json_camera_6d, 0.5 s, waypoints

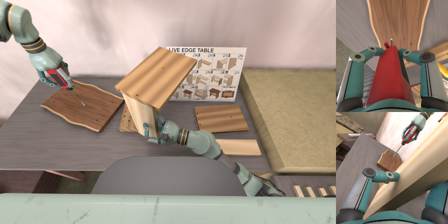R -105 55 531, -96 -22 16, 27 -84 47, 97, tips 0 10 126, 64 49 143, -68 40 143. L -438 -129 583, 0 56 83, 1 -83 56, 40, tips 0 25 145, 25 -15 146, -26 -16 146. Base. Head 1 55. Camera 1522, 0 -57 -82
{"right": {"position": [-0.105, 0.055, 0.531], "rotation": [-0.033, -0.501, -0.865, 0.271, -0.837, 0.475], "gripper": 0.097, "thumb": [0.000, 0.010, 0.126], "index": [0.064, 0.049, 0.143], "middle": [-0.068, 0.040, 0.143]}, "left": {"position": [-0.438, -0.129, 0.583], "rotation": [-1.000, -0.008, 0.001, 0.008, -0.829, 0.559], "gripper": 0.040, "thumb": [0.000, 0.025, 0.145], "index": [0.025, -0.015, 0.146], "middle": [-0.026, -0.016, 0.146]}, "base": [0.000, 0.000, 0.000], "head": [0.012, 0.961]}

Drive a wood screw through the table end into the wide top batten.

{"right": {"position": [-0.105, 0.068, 0.547], "rotation": [-0.032, -0.492, -0.870, 0.205, -0.855, 0.476], "gripper": 0.097, "thumb": [0.000, 0.020, 0.114], "index": [0.067, 0.035, 0.145], "middle": [-0.065, 0.036, 0.145]}, "left": {"position": [-0.438, -0.129, 0.582], "rotation": [-1.000, -0.009, 0.001, 0.008, -0.830, 0.558], "gripper": 0.025, "thumb": [0.000, 0.002, 0.134], "index": [-0.022, 0.002, 0.113], "middle": [0.021, 0.002, 0.110]}, "base": [0.000, 0.000, 0.001], "head": [0.012, 0.960]}
